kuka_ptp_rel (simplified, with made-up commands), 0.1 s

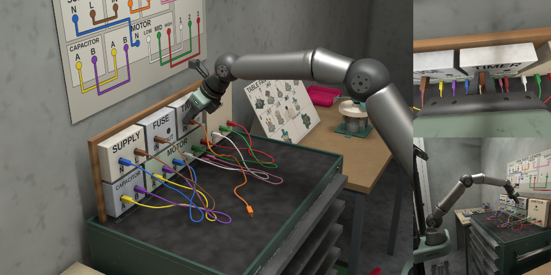R joints 14 36 16 65 -10 43 1, 782 -51 1141, 62 0 -79, 0 -100 0, 12. Torso joints 498. Camera -7 1069 1732, 49 -76 -43, -85 -53 -3

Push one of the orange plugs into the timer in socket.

PTP_REL {A1 0.28, A2 -1.18, A3 0.03, A4 1.82, A5 0.17, A6 -0.28, A7 0.04}
GRIP(21.7)
